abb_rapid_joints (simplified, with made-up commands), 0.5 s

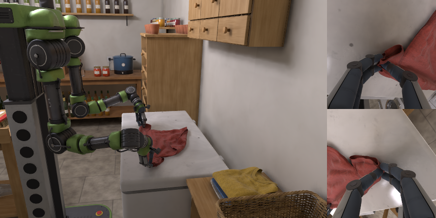R joints 26 -5 112 58 -89 109, 473 -260 879, 20 27 -94, -57 -75 -34, 0, tips 0 -5 146, 12 5 147, -12 6 147. L joints 17 -6 113 58 -89 110, 472 192 881, 16 -29 -94, 45 -83 34, 0, tips 0 6 146, 12 -6 147, -12 -4 146. Torso joints 640. Base. Camera 392 -1234 1484, 14 94 -32, 99 -14 1
T_ROB_R: MoveAbsJ [26.4,-5.3,111.8,58.1,-89.3,109.4], v10, fine, tool0;
T_ROB_R: g_MoveTo 0.0;
T_ROB_R: Set_thumb [0.0,-5.0,145.9];
T_ROB_R: Set_index [11.5,5.4,147.4];
T_ROB_R: Set_middle [-11.5,5.8,147.1];
T_ROB_L: MoveAbsJ [16.5,-6.1,113.0,57.6,-88.6,110.4], v10, fine, tool0;
T_ROB_L: g_MoveTo 0.0;
T_ROB_L: Set_thumb [0.0,5.8,145.5];
T_ROB_L: Set_index [11.5,-5.6,147.2];
T_ROB_L: Set_middle [-11.5,-4.0,146.4];
Set_torso [639.8];
Set_base [0.0,0.0,0.0];

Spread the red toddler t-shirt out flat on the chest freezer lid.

T_ROB_R: MoveAbsJ [28.1,-6.8,114.2,60.5,-91.2,106.7], v20, fine, tool0;
T_ROB_R: Set_thumb [0.0,24.1,126.9];
T_ROB_R: Set_index [11.5,-19.2,133.8];
T_ROB_R: Set_middle [-11.5,-16.5,134.7];
T_ROB_L: MoveAbsJ [17.8,-9.5,117.0,59.3,-87.5,108.4], v40, fine, tool0;
T_ROB_L: g_MoveTo 0.3;
T_ROB_L: Set_thumb [0.0,-22.7,127.4];
T_ROB_L: Set_index [11.5,18.0,134.5];
T_ROB_L: Set_middle [-11.5,17.5,134.9];
Set_base [0.0,0.1,0.0];
